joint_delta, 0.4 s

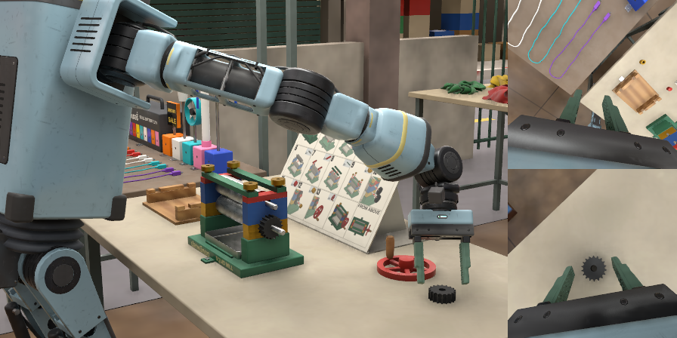R joints 76 63 -96 46 -104 78 127, 350 -721 41, -37 -34 -86, -68 73 1, 68. L joints 121 69 -98 113 100 -96 -121, 400 361 319, 0 0 -100, 26 -96 0, 38. Torso joints 500. Base. Camera -761 -1410 544, 67 71 -23, 73 -69 -2

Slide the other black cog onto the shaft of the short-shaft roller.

R468465503443513469486500 L500500500500500500500500 B500500500
